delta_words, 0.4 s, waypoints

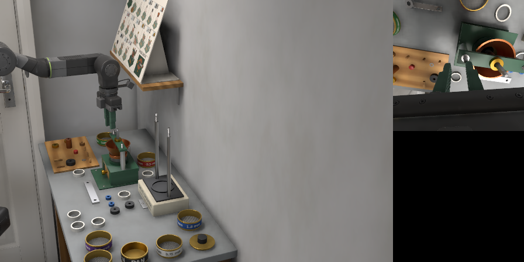R -308 801 1799, 0 100 0, 60 0 -80, 24. Base. Camera 989, 1 42 91, 100 -2 0

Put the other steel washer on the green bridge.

R left 94 down 36 away 35 tipaway 0 B500500500
